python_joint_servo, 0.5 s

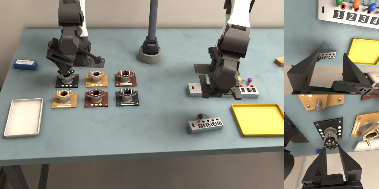R joints 3 -29 139 71 120 85, 197 -338 65, 1 -50 -87, 99 14 -6, 38. L joints 15 14 91 78 90 14, 331 218 112, -4 2 -100, 2 100 2, 75. Camera 1092 -63 793, -73 3 -68, -2 100 6
right.servo_j([0.060, -0.507, 2.427, 1.240, 2.091, 1.477])
right.gripper.move(0.038)
left.servo_j([0.260, 0.249, 1.587, 1.353, 1.577, 0.240])
left.gripper.move(0.075)

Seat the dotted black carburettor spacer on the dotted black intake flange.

right.servo_j([0.056, -0.533, 2.501, 1.160, 2.088, 1.468])
right.gripper.move(0.028)
